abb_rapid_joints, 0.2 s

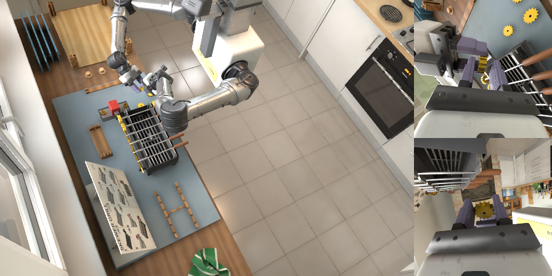R joints 72 48 -95 111 -53 54 -79, 387 -91 1060, -41 71 -57, -87 -50 0, 38. L joints 101 13 -119 127 44 -47 -13, 372 -68 1084, 28 -50 -82, -41 71 -57, 31. Torso joints 466. Base. Camera 757 857 2454, -34 -35 -87, -87 46 16
T_ROB_R: MoveAbsJ [72.0,47.7,-94.5,111.0,-52.7,54.1,-78.6], vmax, fine, tool0;
T_ROB_R: g_MoveTo 37.6;
T_ROB_L: MoveAbsJ [101.2,13.3,-119.3,127.3,43.6,-46.5,-13.5], vmax, fine, tool0;
T_ROB_L: g_MoveTo 31.2;
Set_torso [465.7];
Set_base [0.0,0.0,0.0];

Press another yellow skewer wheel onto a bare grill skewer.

T_ROB_R: MoveAbsJ [72.0,47.6,-94.6,111.0,-52.8,54.0,-78.6], vmax, fine, tool0;
T_ROB_R: g_MoveTo 27.7;
T_ROB_L: MoveAbsJ [101.0,13.1,-119.4,126.8,43.4,-46.4,-13.4], vmax, fine, tool0;
T_ROB_L: g_MoveTo 1.9;
Set_base [0.0,-0.1,0.0];
